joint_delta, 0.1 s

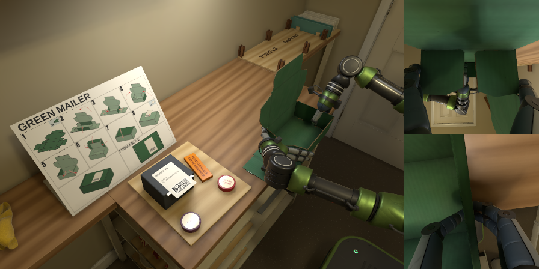R joints -6 9 97 36 -94 101, 539 -118 22, 10 -5 -99, -1 -100 5, 3, tips 0 -12 142, 12 8 146, -12 9 146. L joints 12 5 83 75 -59 167, 560 99 51, 3 -92 -39, 100 0 9, 126, tips 0 91 136, 12 -90 138, -12 -95 136. Torso joints 662. Base. Camera 317 808 720, 49 -54 -68, -74 -68 1

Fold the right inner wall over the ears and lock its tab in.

R487501494477504505497t500517491i500483492m500485493 L499499500500502499500t500499501i500501501m500502502 B500500500
